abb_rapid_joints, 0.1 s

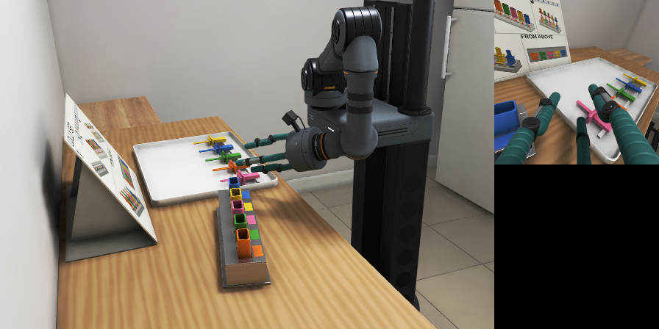R joints -41 -39 51 128 -77 87 -80, 418 170 103, 63 -72 -30, -28 -57 78, 55. Torso joints 695. Base. Camera 770 1317 568, -27 -89 -37, -95 30 -4
MoveAbsJ [-40.6,-38.8,51.3,127.8,-77.0,86.8,-80.4], vmax, fine, tool0;
g_MoveTo 55.5;
Set_torso [695.1];
Set_base [0.0,0.0,0.0];

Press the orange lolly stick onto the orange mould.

MoveAbsJ [-38.1,-38.0,47.1,128.6,-72.9,83.7,-76.9], vmax, fine, tool0;
Set_base [0.0,0.1,0.0];
